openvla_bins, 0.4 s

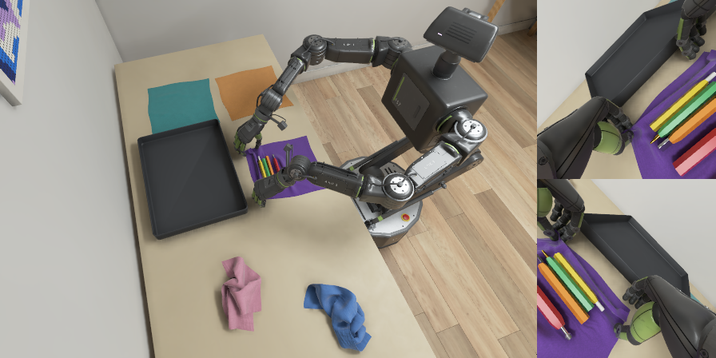R -71 -116 1281, -1 54 84, -84 45 -30, 44, tips 15 18 124, 21 77 125, 4 78 125, -13 75 122, -28 77 110. L -14 63 1183, -2 52 85, 99 -8 8, 0, tips 16 -43 122, 21 -56 125, 4 -56 124, -12 -53 122, -28 -56 109. Base. Camera 1835, 0 -52 -85

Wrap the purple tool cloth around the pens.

127 133 134 129 129 132 87 128 130 128 128 125 128 128 125 128 128 126 128 128 125 128 128 128 128 128 128 128 0 128 128 128 128 128 128 128 128 128 128 128 128 128 128 128 128 128 128
